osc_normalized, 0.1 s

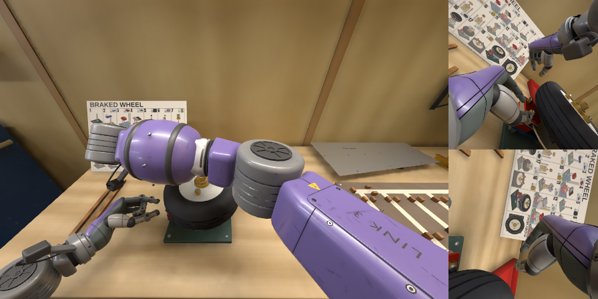R 582 162 963, 40 -66 -64, 75 63 -18, 8, tips 15 31 124, 15 63 125, 7 43 74, -10 41 66. L 436 190 915, 32 -93 -18, -95 -33 0, 10, tips 15 -29 125, 15 -65 125, 7 -44 74, -10 -40 66. Base. Head 0 34. Camera 191 0 1272, 83 0 -56, 0 -100 0

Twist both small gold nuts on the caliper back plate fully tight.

[0.000, 0.000, 0.000, 0.000, 0.000, 0.000, 0.84, 0.000, 0.000, 0.000, 0.000, 0.000, 0.000, 0.000, 0.000, 0.000, 0.000, 0.000, 0.000, 0.001, -0.021, -0.003, -0.011, -0.002, 0.062, 0.78, 0.000, 0.000, 0.000, 0.000, 0.000, 0.000, 0.000, 0.000, 0.000, 0.000, 0.000, 0.000, 0.000, 0.000, 0.000, 0.000, 0.000]
